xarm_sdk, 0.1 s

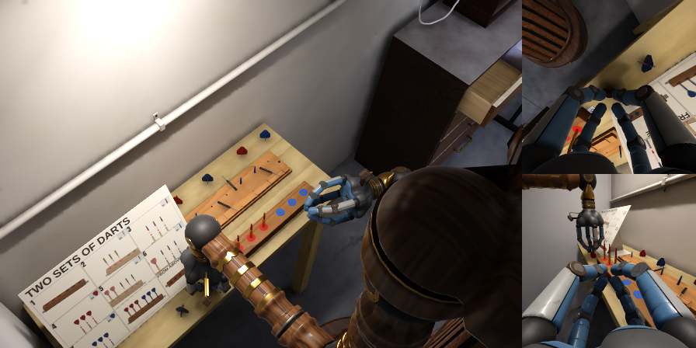R 443 -77 110, 42 91 -2, 64 -31 -71, 15, tips 0 -17 179, 17 0 179, 0 17 179, -17 0 179. L 499 262 65, 0 0 -100, -7 100 0, 22, tips 0 21 179, 21 0 179, 0 -20 179, -20 0 179. Base. Camera 46 575 1431, 37 -40 -84, -70 -71 3
right.set_servo_cartesian([442.7, -76.6, 110.1, -91.4, -45.0, -23.8])
right.set_gripper_position(65)
right.move_thumb(0.0, -17.4, 179.0)
right.move_index(17.3, 0.4, 179.2)
right.move_middle(-0.3, 17.1, 179.1)
right.move_ring(-17.1, 0.1, 178.9)
left.set_servo_cartesian([498.6, 262.5, 64.5, -179.8, 0.0, -175.8])
left.set_gripper_position(94)
left.move_thumb(0.0, 20.8, 178.7)
left.move_index(20.8, -0.4, 178.6)
left.move_middle(0.0, -20.4, 179.0)
left.move_ring(-20.2, 0.4, 178.8)
base.move(0.0, 0.0, 0.0)

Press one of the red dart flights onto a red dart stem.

right.set_servo_cartesian([442.6, -76.6, 110.1, -91.3, -45.0, -23.8])
right.set_gripper_position(67)
right.move_index(17.6, 0.4, 179.3)
right.move_middle(-0.3, 17.2, 179.2)
right.move_ring(-17.4, 0.1, 179.1)
left.set_servo_cartesian([498.7, 262.3, 46.3, -179.8, 0.1, -175.8])
left.set_gripper_position(95)
left.move_thumb(0.0, 21.2, 178.7)
left.move_index(20.9, -0.4, 178.6)
left.move_middle(0.0, -20.5, 178.9)
left.move_ring(-20.3, 0.4, 178.8)
